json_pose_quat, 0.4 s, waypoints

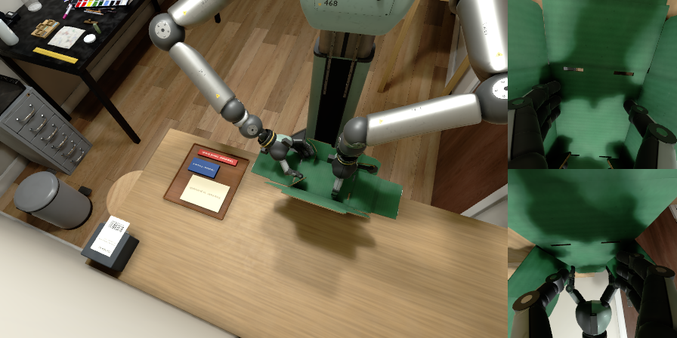R 410 -52 867, 4 76 -65, -100 5 0, 72, tips 0 -45 145, 23 44 147, 0 44 146, -23 43 146. L 425 79 839, 0 0 -100, 100 -10 0, 96, tips 0 58 145, 23 -56 146, 0 -56 146, -23 -58 146. Base. Camera 915 12 1774, -43 -22 -88, -29 95 -9
{"right": {"position": [0.410, -0.052, 0.867], "rotation": [0.303, -0.625, 0.660, 0.287], "gripper": 0.072, "thumb": [0.000, -0.045, 0.145], "index": [0.023, 0.044, 0.147], "middle": [0.000, 0.044, 0.146], "ring": [-0.023, 0.043, 0.146]}, "left": {"position": [0.425, 0.079, 0.839], "rotation": [0.001, -0.741, -0.671, 0.002], "gripper": 0.096, "thumb": [0.000, 0.058, 0.145], "index": [0.023, -0.056, 0.146], "middle": [0.000, -0.056, 0.146], "ring": [-0.023, -0.058, 0.146]}, "base": [0.000, 0.000, 0.000]}

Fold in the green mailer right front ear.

{"right": {"position": [0.401, -0.133, 0.872], "rotation": [0.303, -0.624, 0.661, 0.287], "thumb": [0.000, -0.046, 0.145], "index": [0.023, 0.043, 0.147], "ring": [-0.023, 0.044, 0.147]}, "left": {"position": [0.422, 0.079, 0.828], "rotation": [-0.004, -0.740, -0.672, 0.001], "gripper": 0.100, "thumb": [0.000, 0.061, 0.145], "index": [0.023, -0.058, 0.147], "middle": [0.000, -0.057, 0.147], "ring": [-0.023, -0.055, 0.147]}}
